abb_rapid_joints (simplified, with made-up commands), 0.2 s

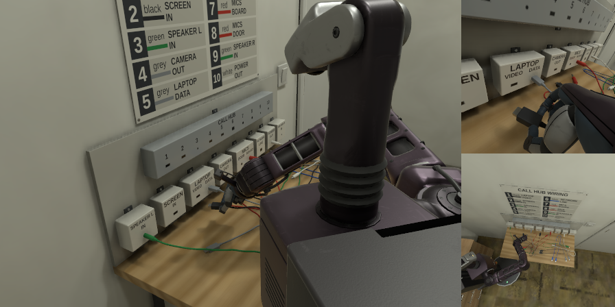R joints 103 19 -118 108 -138 57 -39, 535 61 927, 14 48 -87, 96 -29 0, 8, tips 16 24 91, 15 53 92, 5 38 53, -9 36 47, -18 35 43. Torso joints 625. Base. Camera -242 187 1422, 90 -18 -40, -22 -97 -5
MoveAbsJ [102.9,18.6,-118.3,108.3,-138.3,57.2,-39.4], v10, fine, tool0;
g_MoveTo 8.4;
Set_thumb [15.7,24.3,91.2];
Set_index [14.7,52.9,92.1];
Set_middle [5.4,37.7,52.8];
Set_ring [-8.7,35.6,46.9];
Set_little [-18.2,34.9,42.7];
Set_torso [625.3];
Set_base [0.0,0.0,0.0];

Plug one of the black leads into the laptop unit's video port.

MoveAbsJ [108.1,10.0,-124.1,105.6,-132.0,65.1,-22.5], v200, fine, tool0;
g_MoveTo 0.0;
Set_thumb [17.8,47.6,76.5];
Set_index [20.1,30.0,75.5];
Set_ring [-8.9,35.9,46.6];
Set_little [-17.6,34.0,43.3];
Set_base [0.2,0.0,0.0];
